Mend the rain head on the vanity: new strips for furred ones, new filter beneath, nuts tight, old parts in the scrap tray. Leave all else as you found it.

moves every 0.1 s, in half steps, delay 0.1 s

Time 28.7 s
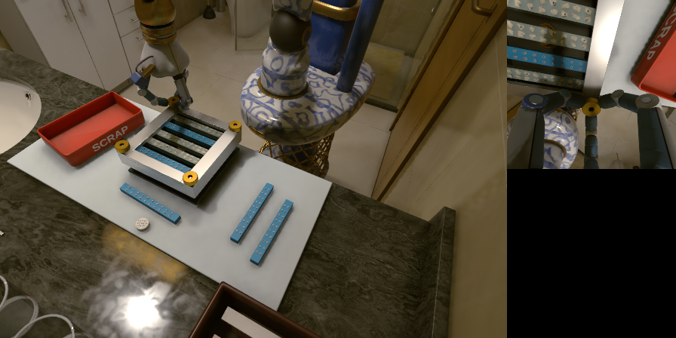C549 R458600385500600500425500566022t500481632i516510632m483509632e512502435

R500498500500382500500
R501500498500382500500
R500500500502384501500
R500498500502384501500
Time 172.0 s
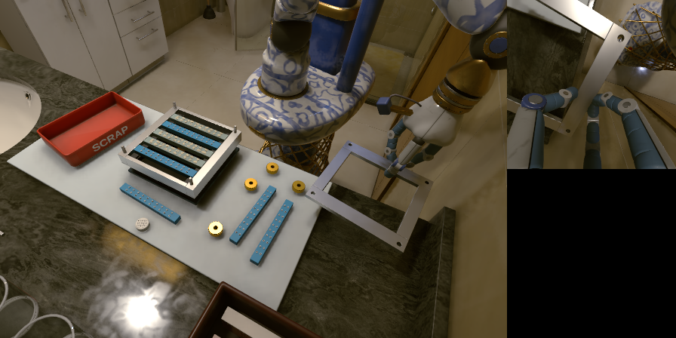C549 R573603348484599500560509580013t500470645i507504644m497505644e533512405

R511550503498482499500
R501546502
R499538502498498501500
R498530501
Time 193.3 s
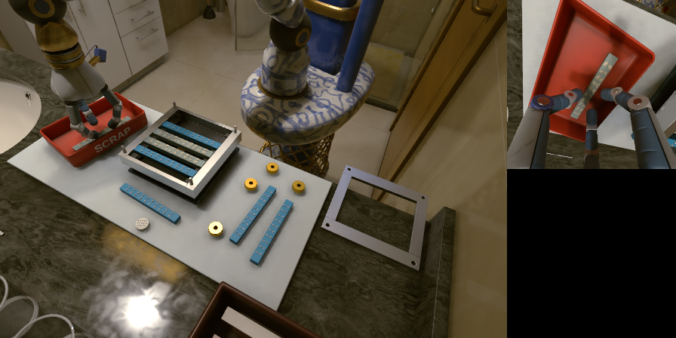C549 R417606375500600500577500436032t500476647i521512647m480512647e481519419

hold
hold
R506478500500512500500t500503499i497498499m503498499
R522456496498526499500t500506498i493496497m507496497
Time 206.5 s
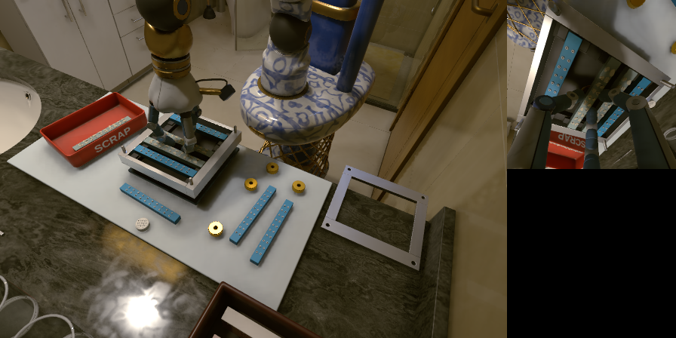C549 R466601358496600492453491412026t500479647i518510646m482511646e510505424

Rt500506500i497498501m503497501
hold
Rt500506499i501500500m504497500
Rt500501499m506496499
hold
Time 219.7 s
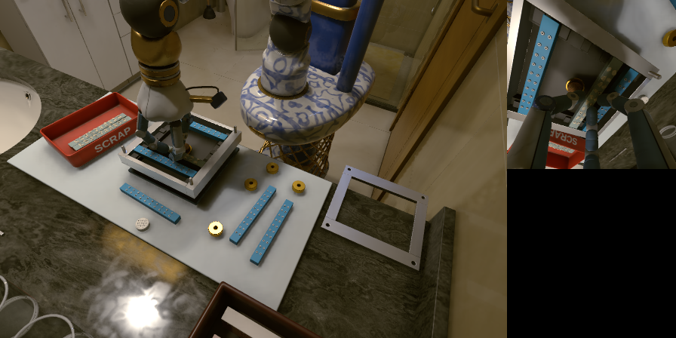C549 R463601353496600493453492412022t500478646i514513645m487508640e508507419

Ri512501502m478511509
Ri510500502m477511509
Rm477512509
Ri503499501m477511508
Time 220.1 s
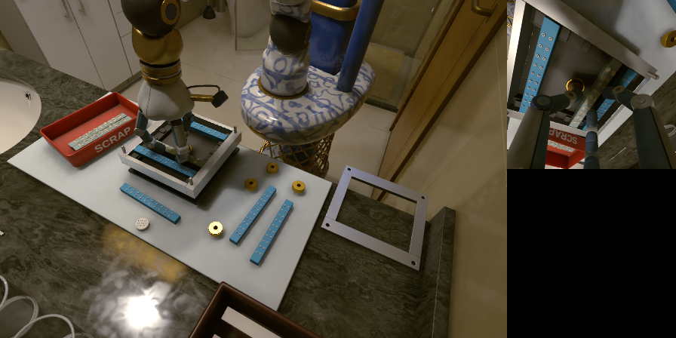C549 R463601353496600493453492412040t500477647i526513647m471514647e508507419

R500504500i500499501m491508503
Ri499499501
R498500499i498498500m497507500
R498494499i497497500m498507500
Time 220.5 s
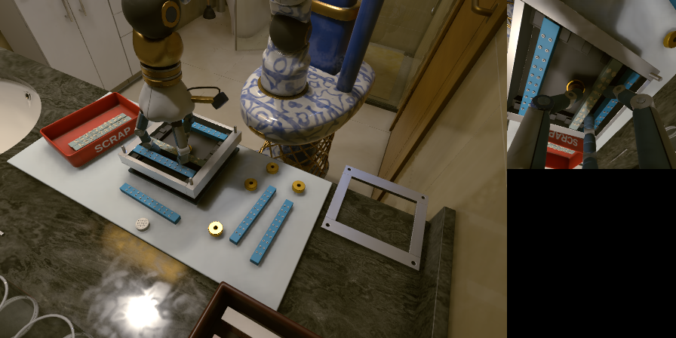C549 R463601353496600493452492412043t500477647i526514648m467514649e508507419

R498488499i496497499m500506500
R498486499i496497499m501506500
R498486499i496498499m503505500
R498490499i498500499m504503499
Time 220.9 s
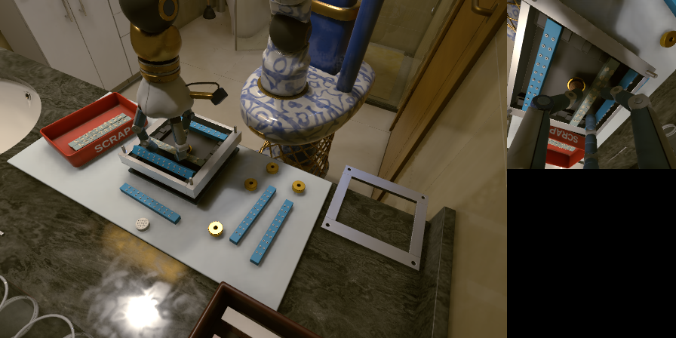C549 R463599353496600493453492412040t500477647i521511647m468520649e508507419

Rm505498499
Rm505494499
Ri500501500m505494499
Rm505495499
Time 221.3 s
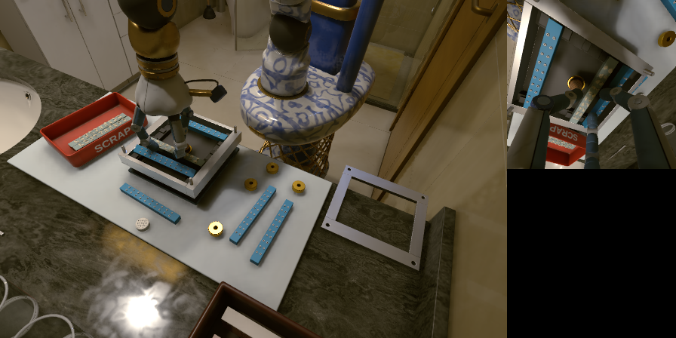C549 R462598353496600493453492412036t500477647i520511646m473517648e508507420

Rm505497499
R500496500t500502499i498499500m505497499
R501488498t500502500m505497500
R501488498t500503499i497498499m503498499
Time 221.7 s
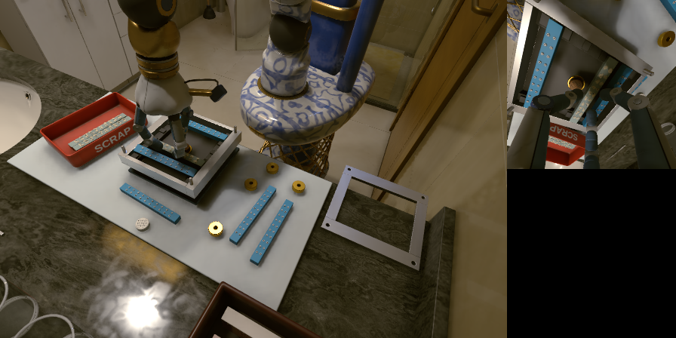C549 R462597353496600493453492412030t500478647i519511646m479512646e508507420

R500494500t500507498i493496497m506496497
Rt500501500i500500501m501499500
Rt500498501i502501501
hold
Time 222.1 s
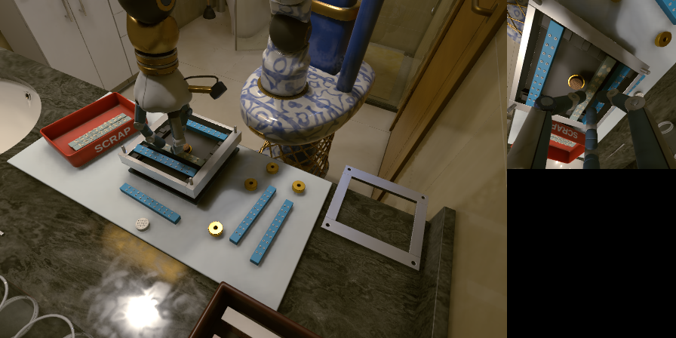C549 R463596353496600493453492412024t500481646i517510646m482510646e509507420

hold
R498504499
R498510499
R500514500
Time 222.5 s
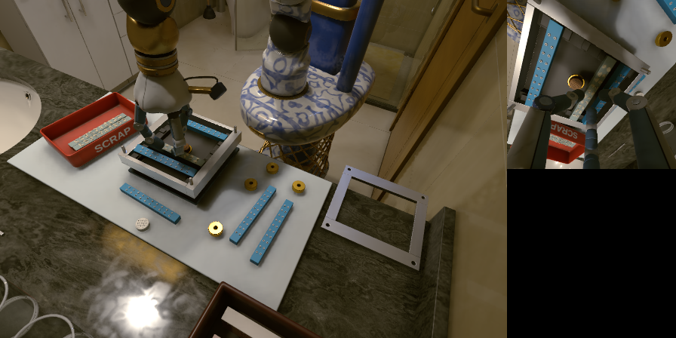C549 R462597352496600493453492412026t500479647i518511646m482511646e508507420

R500516500
R500516500
R500516500
R500514500
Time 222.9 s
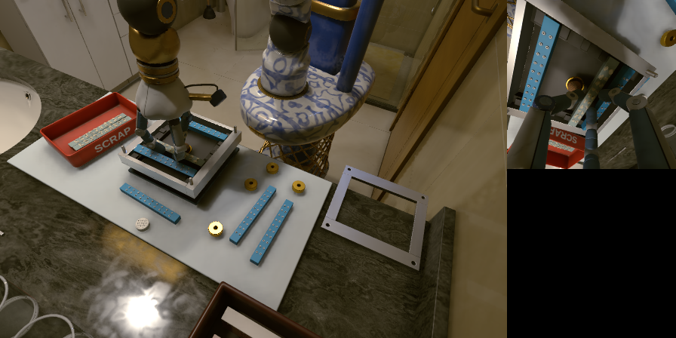C549 R462600352496600493453492412026t500479647i518511646m482511646e508507419

R500512500
hold
hold
Rt500503500i499499501m501499501
Rt500505500i497498501m503498501
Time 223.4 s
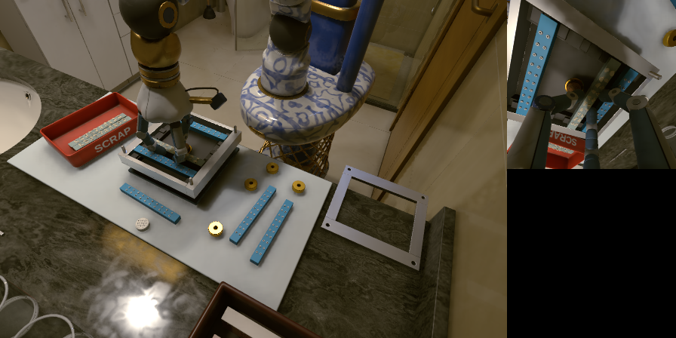C549 R462601352496600493453492412026t500479647i518511646m482511646e508507418

Rt500505500
Rt500501500i499499500m504497500
Ri500500499m505496499
Rt500500499m506496499
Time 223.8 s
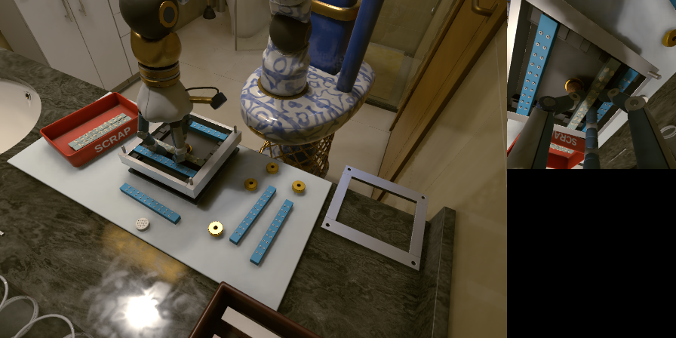C549 R462601352496600493453492412023t500482647i517510647m483510647e508507418

hold
Ri501500500m506496499
Rm506495499
Rm506495499
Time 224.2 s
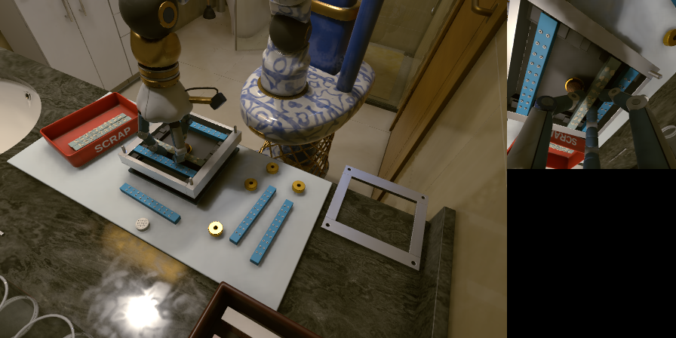C549 R462601352496600493453492412023t500481647i519510646m485510648e508507418

Ri501501501m507495499
hold
Rm508494498
Rm509493498
Ri500501500m509493497
Ri499500500m506494497
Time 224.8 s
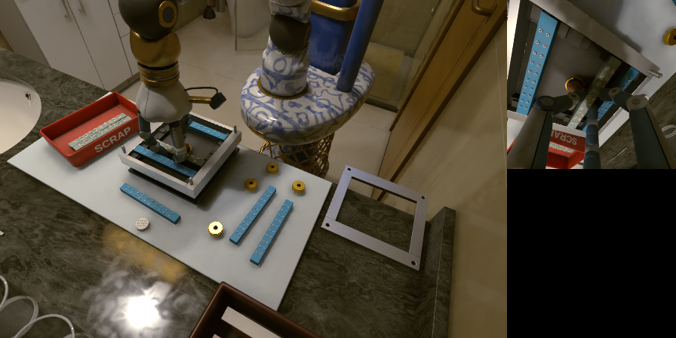C549 R462601352496600493453491412022t500481647i519510646m487509650e508507418

R504508499501500498500t500505498i495498498m510492494
Ri494498498m511492493
hold
hold
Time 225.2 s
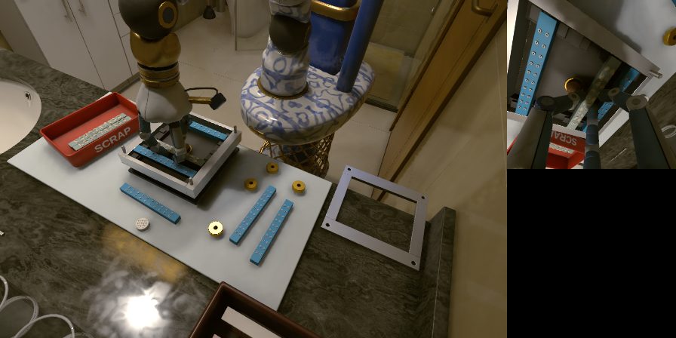C549 R462602352496600492453491412019t500482646i517510646m489509649e508507418

R502504501m508491495
Ri498497499
hold
hold
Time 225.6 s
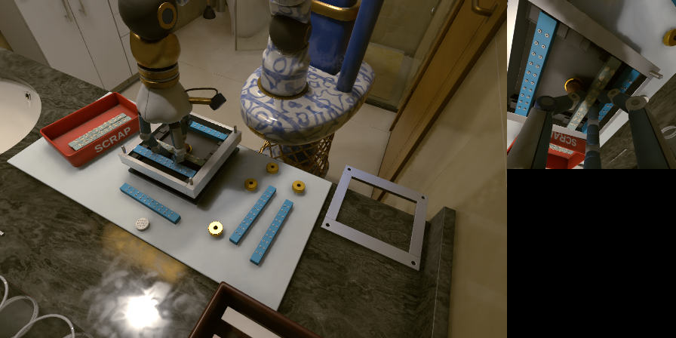C549 R462602352496600493453492412018t500482646i516510645m490509648e507508418

R502500501
R502496501m506490496
R502488501
R502480501
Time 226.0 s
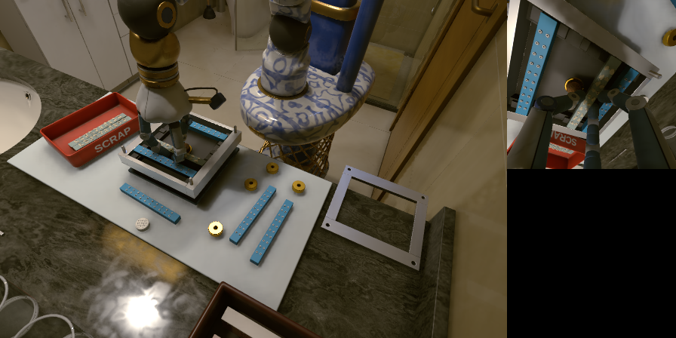C549 R462601352496600493453492412018t500481647i516510645m491509648e507508418

R501476502t500506498m504491497
R502478501t500506498i497499499m508493496
R500486500
hold
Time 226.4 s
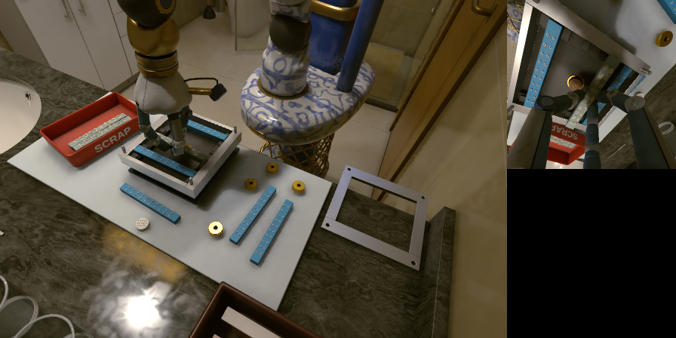C549 R462596352496600493453492412016t500480647i514509645m492508648e508507420

hold
hold
R493476504500490500500
R478456510500472500500
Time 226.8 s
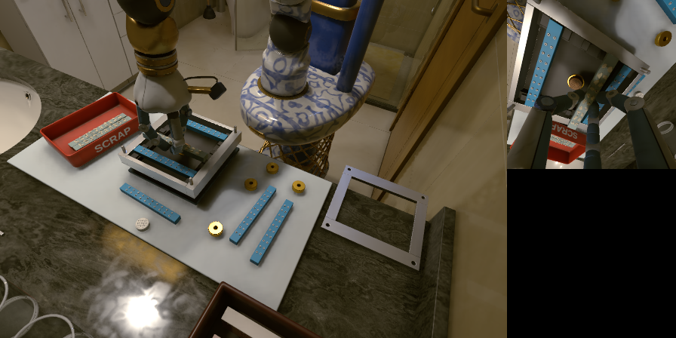C549 R462596353497600493453492412015t500480647i514509645m493508648e508507420

R445464529502442501500
R411486546506414500500
R391498557506398500500e448518491
R388502560506392502500e442522493
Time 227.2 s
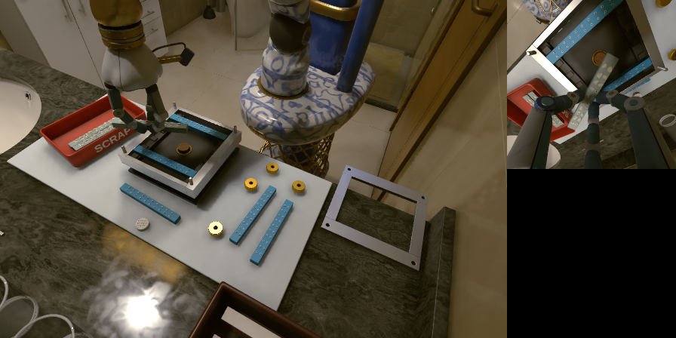C549 R448590360500600494500494400015t500480647i513509645m493508648e504507421

R392510559505394504500
R397520557505398504500
R413530547505410506500
R433538536503424505500
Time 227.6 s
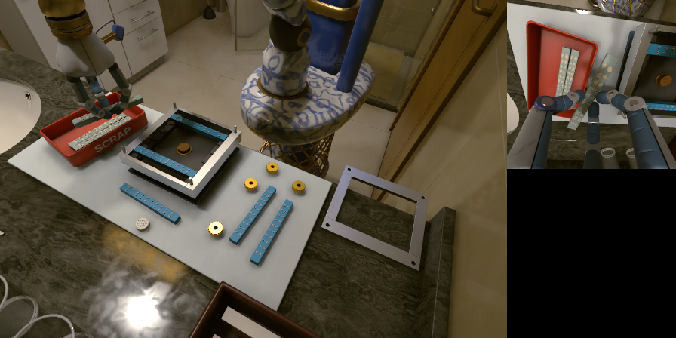C549 R424594373502600499574498432015t500480647i513509645m493508648e487514421

R453536523501442504500
R470530516501458504500
R485516508501478504500
hold
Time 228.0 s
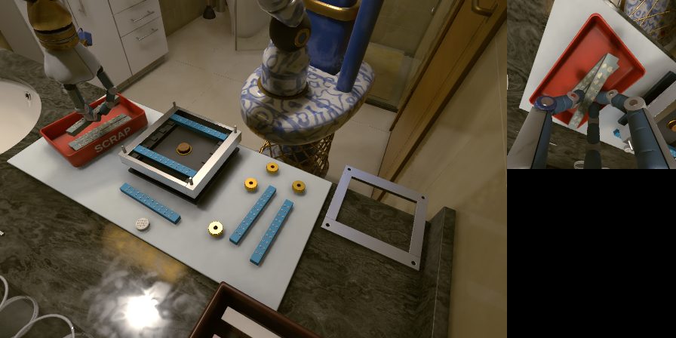C549 R417600377500600500591500459015t500480647i513509645m493508648e482517422

hold
R500500500500500500500
R500500500
R500504500
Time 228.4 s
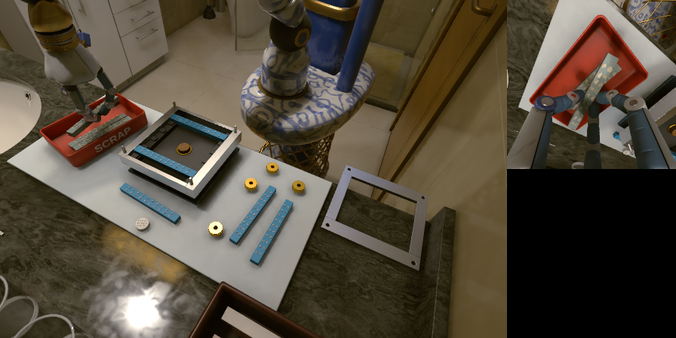C549 R417600377500600500591500459015t500480647i513509645m493508648e482517422

R501520498
R501538498
R501544498
R499536498500502500500
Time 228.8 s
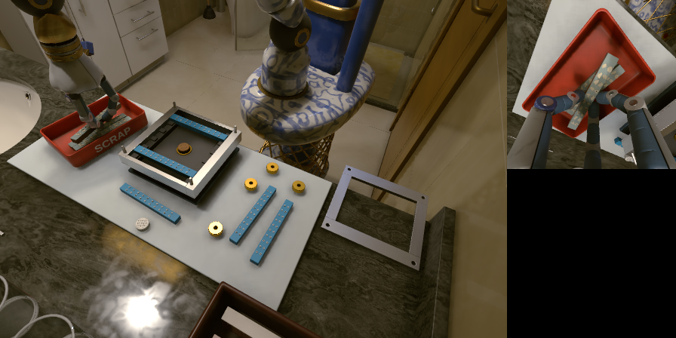C549 R417607377500600500591500459015t500480647i513509645m493508648e480519421

R501520498
R500506500
hold
hold
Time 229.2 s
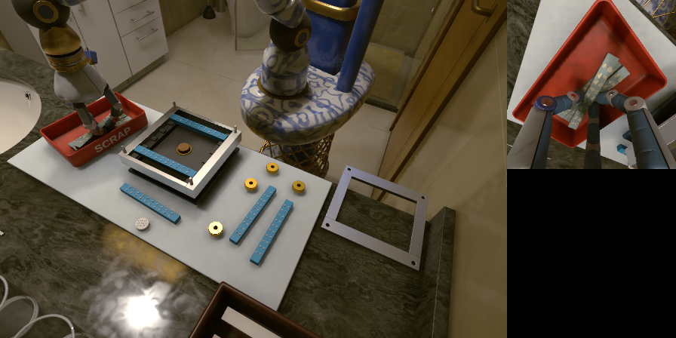C549 R417609377500600500591500459015t500480647i513508645m493508647e480519420

Rt500505498i500499500m504494497
Rt500502499i500499500m501498499
Rt500499500i501500500m499500500
Rt500499500i501501500m499500500
Rt500498500i502501500m498501500
Rt500498500i503502500m497501500
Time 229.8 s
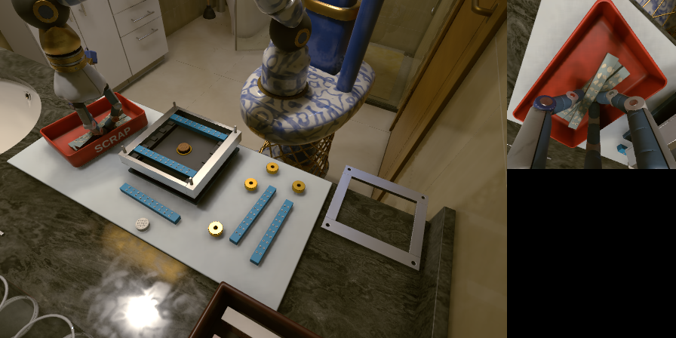C549 R417609377500600500591500459017t500479647i514509645m493509648e480519420

Rt500495500i506503501m493503500
Rt500496499i506503501m486505499
Rt500499499i504502501m488503499
Rt500502499i501500501
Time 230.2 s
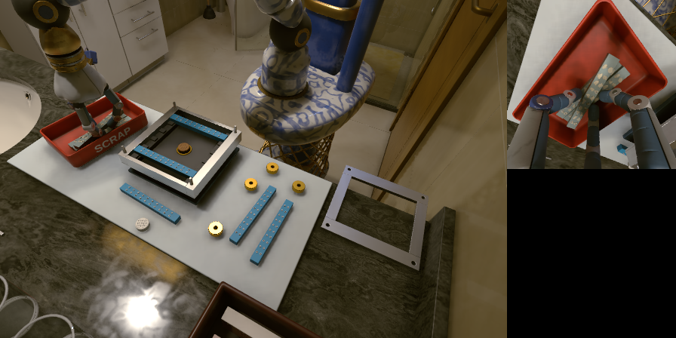C549 R417609377500600500591500459031t500474647i520512645m484512647e480519420

Rt500502500i500500501m498500500
R500498500i500500501m500499500
R500496500
R500492500
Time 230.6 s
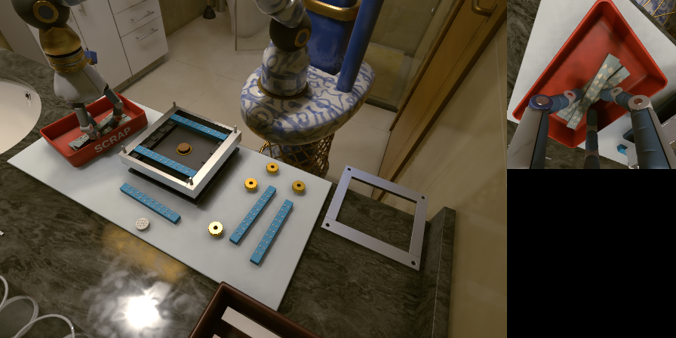C549 R417609377500600500591500459032t500476647i521512647m479512646e480519420

R500486500
R500474500
R502468501
R500478500
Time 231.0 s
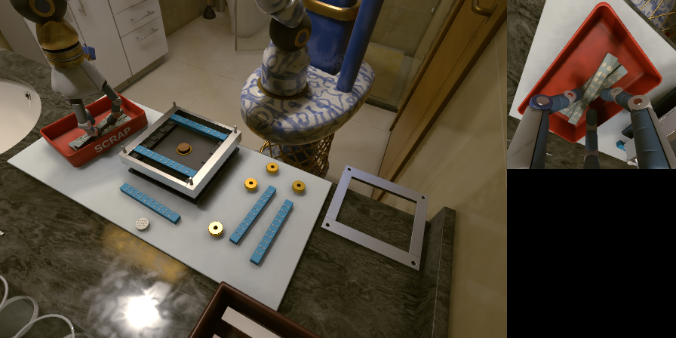C549 R417606376500600500591500459032t500476647i521512647m479512646e480519421

R500492500
hold
hold
R500492500t500498500i502501500m498501500
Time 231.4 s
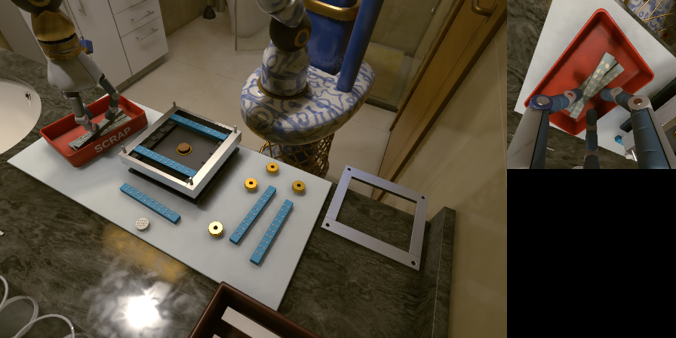C549 R417603377500600500591500459032t500476647i521512647m479512646e481518421

R500484500
hold
R500496500
hold
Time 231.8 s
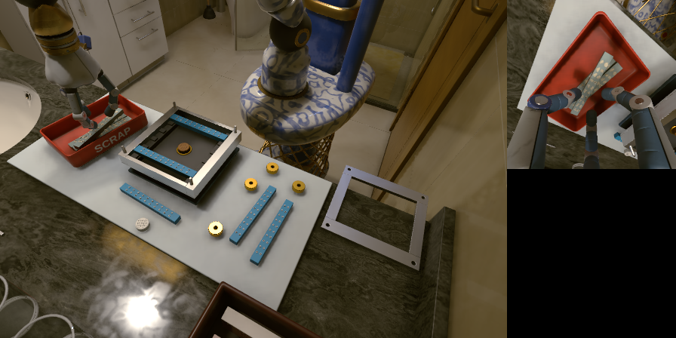C549 R417601376500600500591500459036t500474647i522513647m478513646e481518421

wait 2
Rt500492503i507504503m493504503
Rt500474505i523513505m477513505
Rt500460503i538522502m462522503
Rt500457497i539523497m461523497
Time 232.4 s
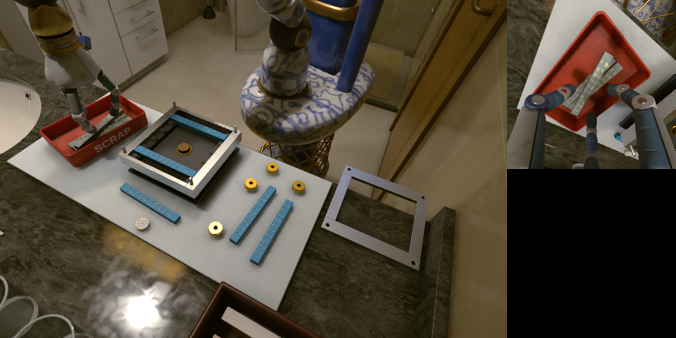C549 R417601376500600500591500459086t500449652i544525652m456525652e481518421

Rt500471496i527516495m473516495
Rt500483496
hold
Rt500498499
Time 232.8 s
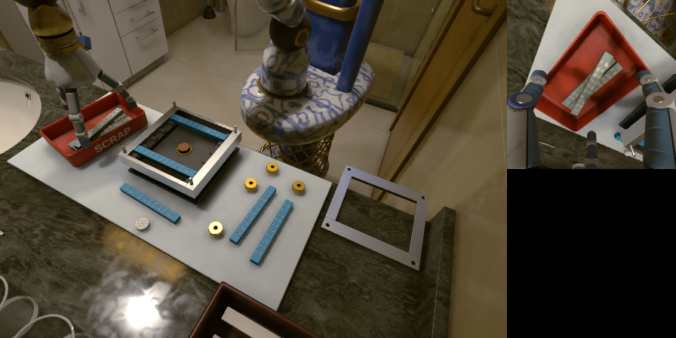C549 R417601376500600500591500459142t500419647i570541647m430541647e481518421

R500496500t500506499i499499499m502499499
R502480501t500512500i493496500m507496500
R504464499t500512500i491494500m510494500
R516460496t500510500i491494500m509494500
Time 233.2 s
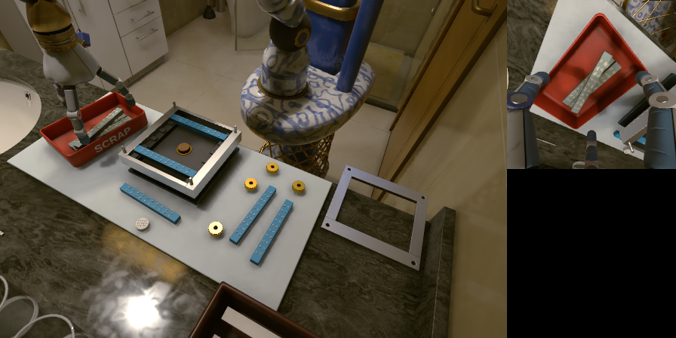C549 R417597376500600500591500459130t500429647i564537647m437537647e482517422

R526466491i491495499m509495499
R535474488501502498500t500504499i491495499m509495499
R540484485t500504500i491495500m509494500
R544490484500502500500t500506500i490494500m511494500
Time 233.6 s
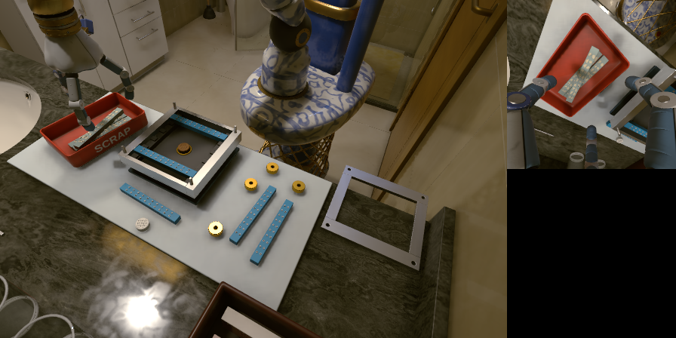C549 R424592374500600500591500458107t500436647i552530647m448530646e487514422

R544494486t500508500i490494500m511494500
R544496486t500508500i490494500m510494500
R544498484500502500500t500508500i490494497m510494496
R546498485t500508500i490494493m510494492
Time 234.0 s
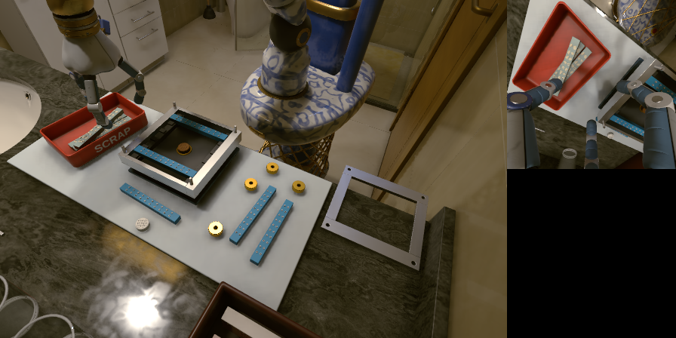C549 R433591371500600500590500457081t500446647i540523646m461523646e493510423

R544498484t500508500i490494489m511494488
R544500484501502498500t500509498i489494489m510494490
R544500484t500511493i490494493m510494494
R544500484t500512489i491495497m509495498
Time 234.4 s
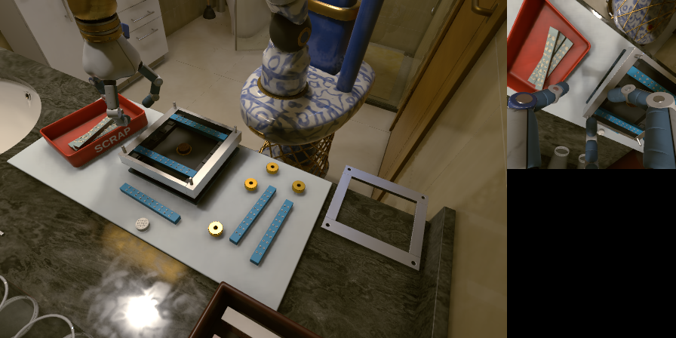C549 R443591367500600500590500455052t500458644i526515634m475515633e498508424

R544500484t500512489m505497499
R544498484500502500500t500511493i496498500m503498500
R544500486t500508497i498499500
R544498486t500506499
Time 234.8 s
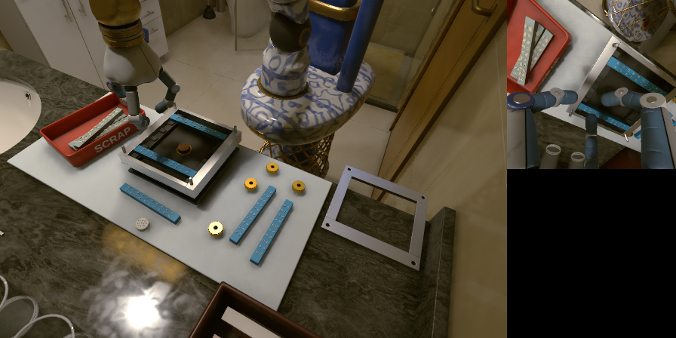C549 R451591364500600500589500455034t500471633i520512633m480512633e501507425

R544500484501502498500t500505500
R544502484t500493502i498499499m502499499
R544504486498502499500t500502500i499500500m501500500
R539514487
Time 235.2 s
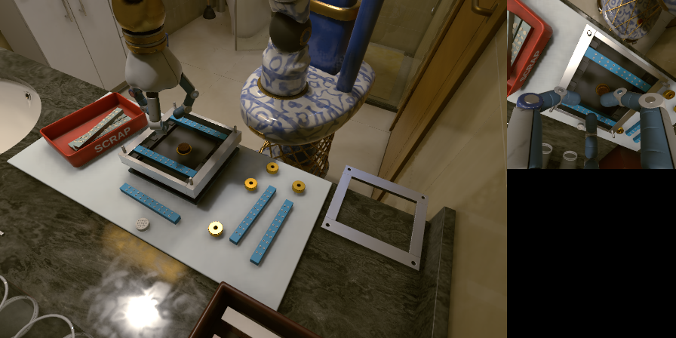C549 R462591361500600500589500453032t500472634i519511633m481511633e506505426

R531526488
R517534493t500502499
R506534500
R500522500
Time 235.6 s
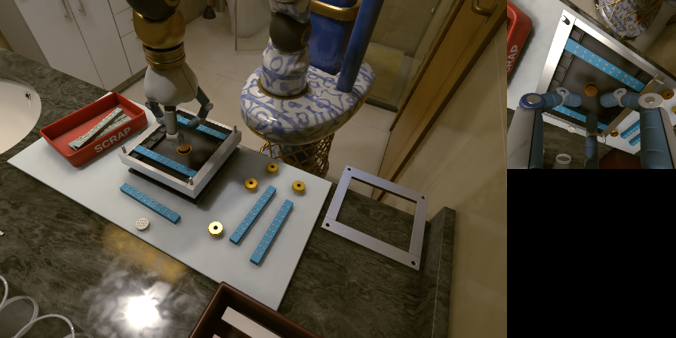C549 R466597359500600500588500453028t500478633i519511633m481511633e506506425

hold
R500500500
hold
R500500500
